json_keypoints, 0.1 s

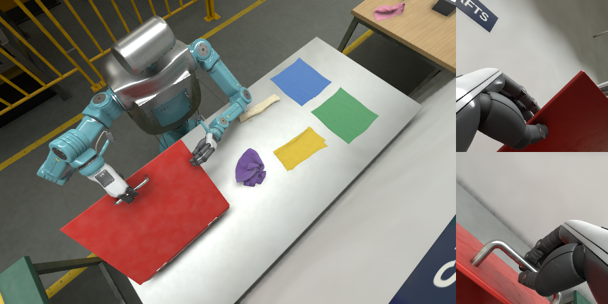R 521 -315 367, 11 0 -99, 99 4 11, 0, tips 16 40 123, 23 55 126, 4 51 125. L 524 -93 304, 14 -99 -3, -73 -8 -68, 12, tips 15 -33 124, 21 -60 125, 4 -60 126. Base. Camera 844 -138 1039, -33 21 -92, 62 79 -4
{"right": {"points": [507.5, -314.8, 485.7, 511.3, -315.0, 365.4, 531.1, -314.1, 367.7], "thumb": [15.8, 40.2, 123.3], "index": [22.7, 54.9, 125.7], "middle": [4.5, 51.1, 124.9]}, "left": {"points": [507.9, 25.3, 307.5, 512.6, -94.8, 293.3, 536.2, -92.1, 315.1], "thumb": [15.2, -32.7, 124.0], "index": [20.8, -59.8, 125.3], "middle": [4.1, -60.1, 125.7]}, "base": [0.0, 0.0, 0.000]}

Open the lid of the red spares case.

{"right": {"points": [507.4, -314.9, 487.1, 510.7, -315.1, 366.7, 531.6, -314.1, 369.1], "thumb": [15.8, 38.3, 122.3], "index": [23.7, 58.9, 124.7], "middle": [4.5, 56.2, 124.4]}, "left": {"points": [507.7, 25.4, 307.7, 512.3, -94.7, 293.5, 536.0, -92.1, 315.4], "thumb": [15.2, -33.2, 124.0], "index": [20.7, -60.0, 125.3]}, "base": [0.1, 0.1, 0.000]}
